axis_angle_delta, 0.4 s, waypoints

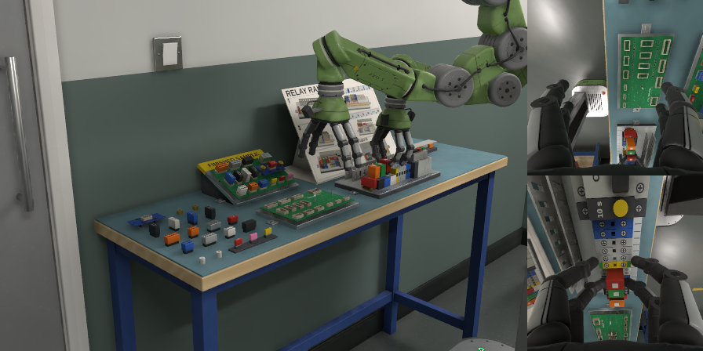R 332 188 82, 1 8 -100, -100 3 0, 45, tips 18 -31 147, 18 30 146, -18 19 147, -18 -20 147. L 279 519 163, 0 0 -100, 100 -4 0, 126, tips 18 74 147, 18 -74 147, -18 -74 147, -18 74 147. Base. Camera -622 1595 545, 69 -66 -29, -69 -72 -1

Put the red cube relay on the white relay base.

right position: 0.0 -0.1 -0.5; rotation: -0.06 0.77 0.64 0.3; gripper: 4.5; thumb: 0.0 0.0 0.0; index: 0.0 0.0 0.0; middle: 0.0 -1.3 -0.5; ring: 0.0 1.3 -0.5
left position: 0.0 0.0 0.0
base: 0.0 0.0 0.0
